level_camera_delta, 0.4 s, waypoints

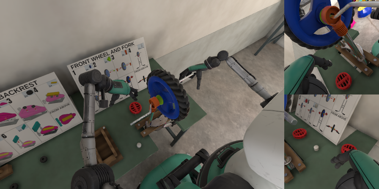R 303 693 524, -16 85 -50, -86 12 49, 90, tips 15 -8 124, 21 100 126, 4 93 126, -10 40 67, -21 39 60. L -53 626 362, 0 100 0, -94 0 -35, 96, tips 15 12 123, 24 -106 124, 6 -106 125, -10 -40 66, -21 -38 61. Base. Camera 804, 5 84 54, 100 -5 0

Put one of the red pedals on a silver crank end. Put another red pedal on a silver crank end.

R495500504500500500502t500502500i502501499m502505499l501500500 L501507502t500496501i500504501m500505500r500500500l500499499 B500500500
